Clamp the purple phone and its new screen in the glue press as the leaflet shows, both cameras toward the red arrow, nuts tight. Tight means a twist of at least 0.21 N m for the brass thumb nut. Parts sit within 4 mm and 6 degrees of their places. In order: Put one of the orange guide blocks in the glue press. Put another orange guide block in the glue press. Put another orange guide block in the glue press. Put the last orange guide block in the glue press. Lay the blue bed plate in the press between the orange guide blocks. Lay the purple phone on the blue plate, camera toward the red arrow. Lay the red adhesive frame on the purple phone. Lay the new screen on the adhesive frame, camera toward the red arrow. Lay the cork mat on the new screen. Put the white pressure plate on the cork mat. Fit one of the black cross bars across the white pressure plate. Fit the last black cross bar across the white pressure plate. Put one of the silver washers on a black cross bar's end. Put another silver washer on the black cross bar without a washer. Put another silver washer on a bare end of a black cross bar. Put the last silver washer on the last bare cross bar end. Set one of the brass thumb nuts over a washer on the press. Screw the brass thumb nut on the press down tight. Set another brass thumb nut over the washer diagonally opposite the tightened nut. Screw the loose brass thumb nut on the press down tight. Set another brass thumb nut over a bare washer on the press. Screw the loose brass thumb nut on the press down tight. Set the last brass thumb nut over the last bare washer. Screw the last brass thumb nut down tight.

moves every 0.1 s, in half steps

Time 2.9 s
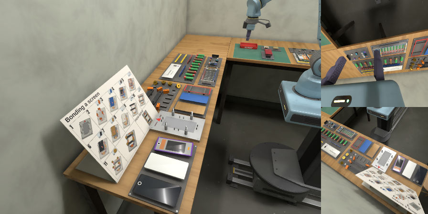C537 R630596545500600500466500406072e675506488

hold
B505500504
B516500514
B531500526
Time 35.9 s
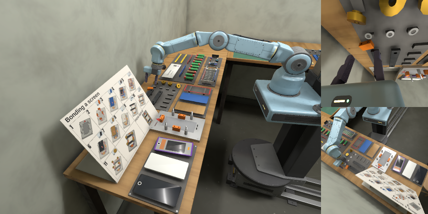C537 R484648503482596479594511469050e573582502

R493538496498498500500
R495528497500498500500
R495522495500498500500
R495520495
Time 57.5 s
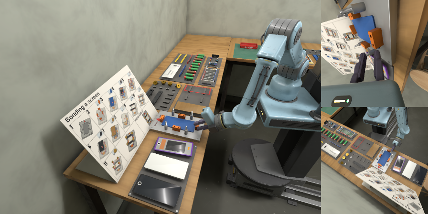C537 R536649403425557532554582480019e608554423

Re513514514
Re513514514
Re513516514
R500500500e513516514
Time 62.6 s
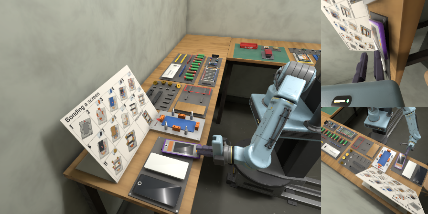C537 R533650369407519531518598494016e620585401

R543506469507498520500
R525516482506498516500
R511526490505498514500
R500524498502500509500
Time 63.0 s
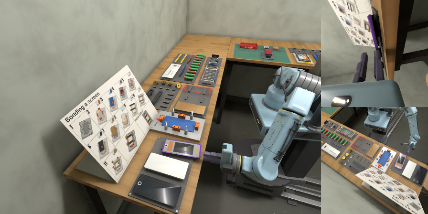C537 R538654366405507531506600498016e626592395

R498518500501500504500
hold
hold
hold
hold
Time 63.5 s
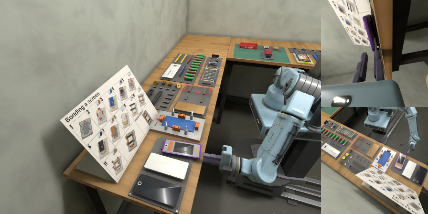C537 R537656366405506531505600498016e626595393

R493504502
R486506507502500500500
R482506508
R480502507
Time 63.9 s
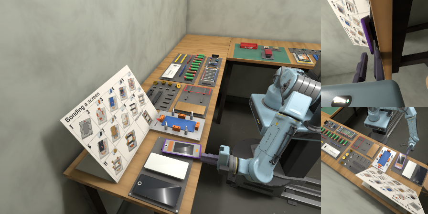C537 R535657367405505531505600499016e624596394

R478500507
R480500507
R486500505
R494498500500500500484
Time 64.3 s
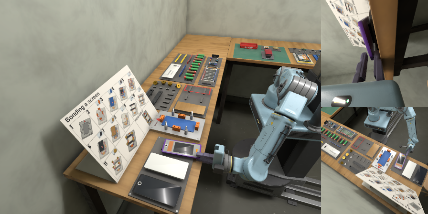C537 R531657368405505531505600499016e622597395

R496496501
R496492501
R498488501
R500490500
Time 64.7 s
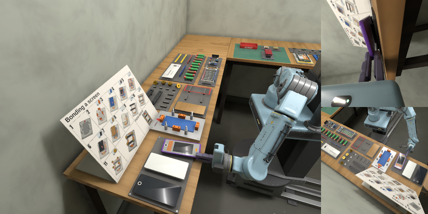C537 R531655368405505531505600499007e622596395

hold
R500496500
hold
hold
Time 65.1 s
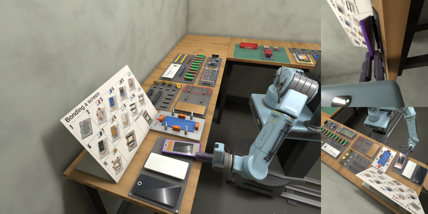C537 R531654368405505531505600499006e622595395

R500474502
R500446506500502500500
R502430527500508500500
R502434552500512500500
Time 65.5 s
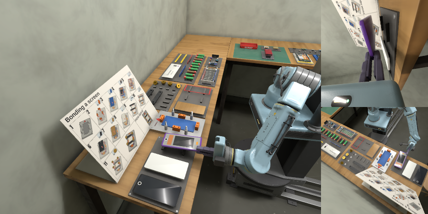C537 R531647370405506532506600498006e623588398

R499456578500512500500e497442536
R500484593500508498500
R500498599500506498500
R501500597
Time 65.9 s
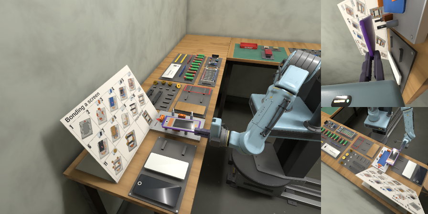C537 R531639390408507539507600498006e623576406

R499508586500504500500
R500518568500504498500
R501526537499502496500
R499528512499502496500
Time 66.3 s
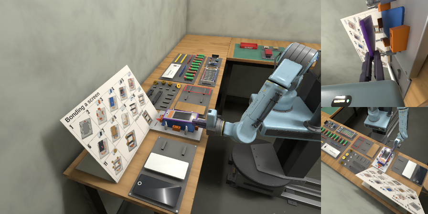C537 R531643405409509541509600497006e620572410

R500520500
hold
hold
hold
hold
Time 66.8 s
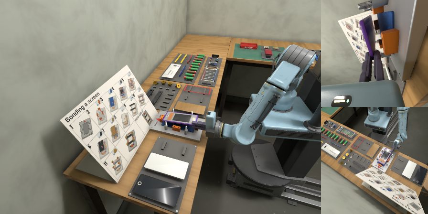C537 R531645405410510541510599497006e619574410

hold
R496500499500498500500
R496504499
R498506500
R500508500
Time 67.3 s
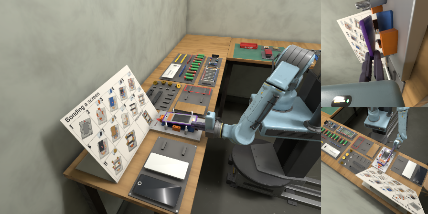C537 R530646405409511541510599497006e619574410

R500508502
R500510502
R500508500
R500508500
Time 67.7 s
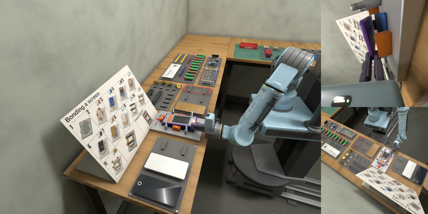C537 R530648405409511541510599497006e618576409

R500508500
R498508500
R496506501
R498504501
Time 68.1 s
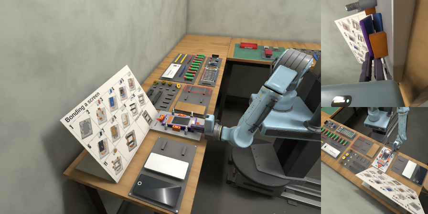C537 R530650405409511541510599497006e617577409

R500504502
R500504500
hold
hold
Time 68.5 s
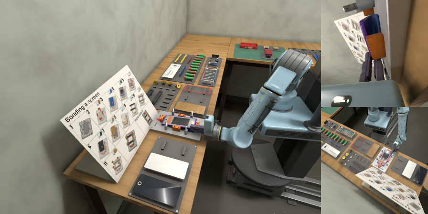C537 R529651405409510541510599497006e617578408

hold
R500502500495500486518
R500504500490500475500
R502506500489500468500
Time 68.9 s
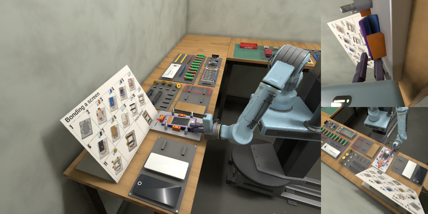C537 R529651405411523540522597492022e616574412

R502504500489500468500
R502502500487500468500
R502502500487500468500
R502500499489500468500
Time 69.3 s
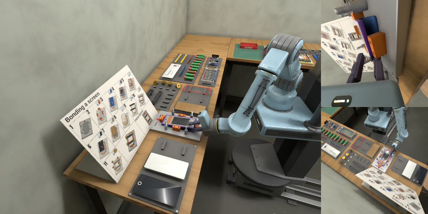C537 R530652405419545537542589485024e613567421

R502500499491500471500
R509500496492498482500
R516500494
R514502493500500500500
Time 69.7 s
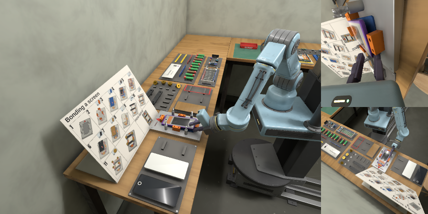C537 R532652404426558534554582481024e612564427

R509506496
R509504498
R513500497
hold
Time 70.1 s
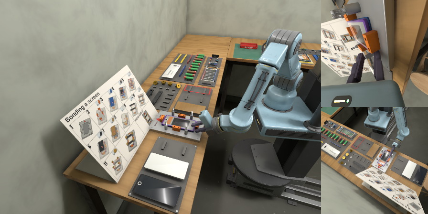C537 R534653403426557534554582480024e613563426

hold
hold
R505478497
R508454500500502500489
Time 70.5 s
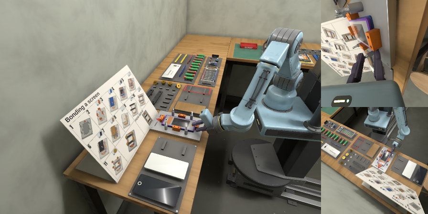C537 R535649403426557534554582480024e614562426

R509446521495510495500
R507456547491522487500
R506474576488536483500
R507492595483546477500
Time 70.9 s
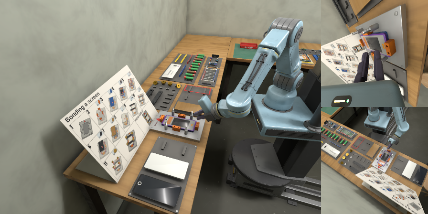C537 R537641413437565542556576467013e616555434

R508502603479550476500e473484566
R508500603479550476500e473484569
R508502601476550480500
R510504599474550481500
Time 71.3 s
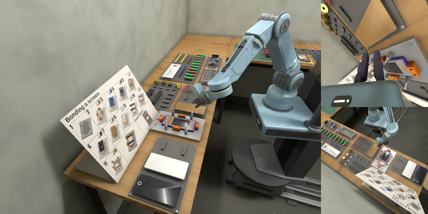C537 R539642438470583547546556431013e610552449

R510504599473548485500
R507504597472550487500
R507502597469550490500
R506504594468548494500
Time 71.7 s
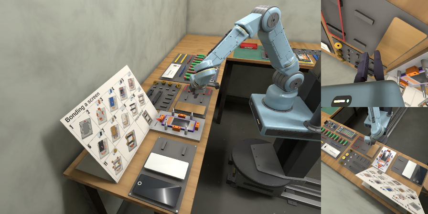C537 R540642459494594533519534408013e608549465

R506506594470548497500
R504508594469550499500
R504510594470550503500
R503512589472548505500
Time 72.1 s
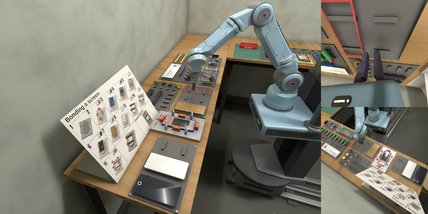C537 R541644478501599514487514402013e608548481

R501524570476538504500
R500534551483526504500
R498528526491514502500
R500514508
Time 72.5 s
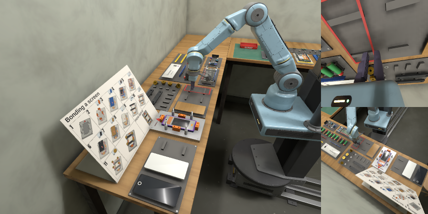C537 R541650490500600500465500406013e607549491

R500506500
hold
hold
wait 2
R498514500
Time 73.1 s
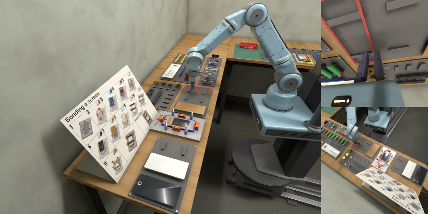C537 R541651490500600500466500406013e607550491

R496526501498498500500
R498526501
R500516500
R502508500
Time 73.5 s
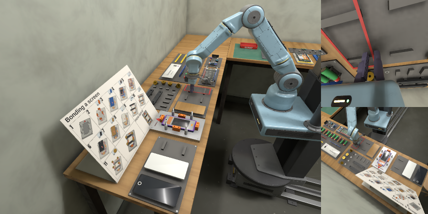C537 R541655490500600499466500406013e604552492

R501502504
hold
hold
R500500500500500500487
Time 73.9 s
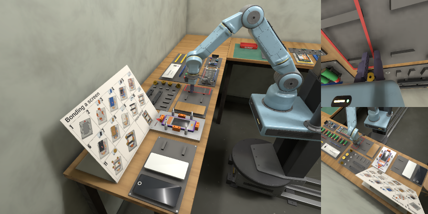C537 R541656490500600499466500406013e604552492

hold
hold
hold
hold
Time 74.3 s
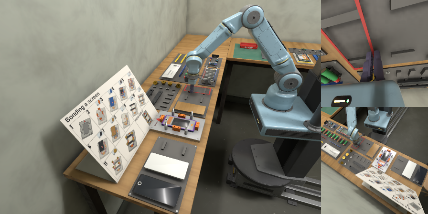C537 R541656490500600499466500406004e604552492

hold
hold
hold
R500484500
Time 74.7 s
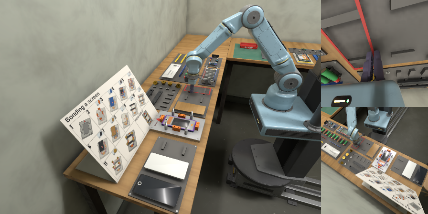C537 R541655490501600499466500406004e604552492

R499466498
R495448486e521484497
R488442472
R477458445
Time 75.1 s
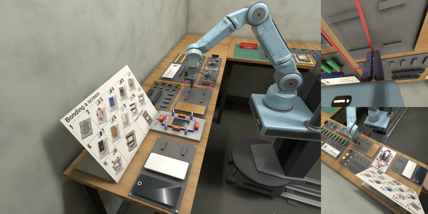C537 R539644486500600499466499406004e608549491

R465482417
R458492405502500500500
R457492407
R460492406
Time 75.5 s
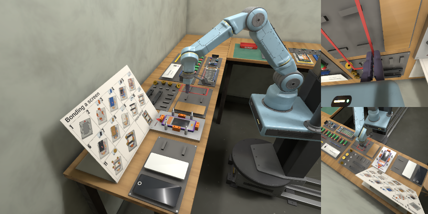C537 R530642465500600500466500406004e603553481

R460494406
R460494406
R460496406
R460498406
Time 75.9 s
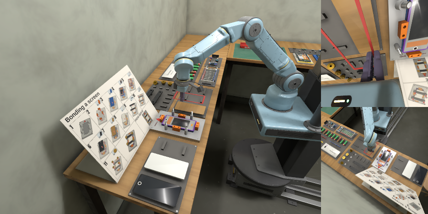C537 R521641444501600500466500406004e595560469

R460498406500502502500
R457498407
R459500407
R463502417
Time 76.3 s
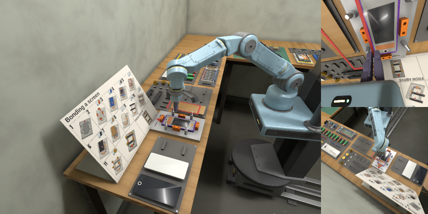C537 R512641423500600500466500406004e588573456

R469500426
R472506437
R479528453
R484542471
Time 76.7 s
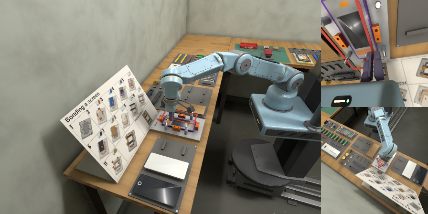C537 R507645411500600500466500406004e582589445

R493532488
R499518498
hold
hold
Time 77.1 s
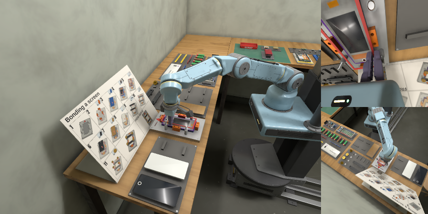C537 R507648410500600500466500406004e581593444

R500500500
hold
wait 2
R500500500500500498500
R501502502505500495500
